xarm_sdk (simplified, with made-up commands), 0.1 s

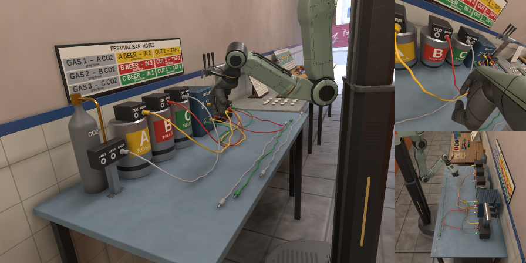R 403 39 1022, 7 15 -99, 53 -85 -9, 8, tips 22 37 129, 24 76 131, 8 52 90, -14 49 80. Base. Camera 130 1064 1309, 32 -90 -31, -95 -31 -9
arm.set_servo_cartesian([403.5, 39.4, 1022.4, -174.7, -8.1, 31.1])
arm.set_gripper_position(58)
arm.move_thumb(22.4, 37.4, 128.9)
arm.move_index(23.6, 76.4, 130.6)
arm.move_middle(8.1, 52.4, 89.8)
arm.move_ring(-13.6, 48.6, 79.7)
base.move(0.0, 0.0, 0.0)

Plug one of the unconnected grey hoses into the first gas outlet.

arm.set_servo_cartesian([393.6, 95.7, 1006.5, -173.0, -9.3, 36.3])
arm.set_gripper_position(59)
arm.move_thumb(22.5, 37.4, 129.0)
arm.move_index(23.6, 76.2, 130.5)
arm.move_middle(8.1, 52.4, 89.2)
arm.move_ring(-13.6, 48.5, 79.8)
base.move(-0.1, 0.0, 0.0)
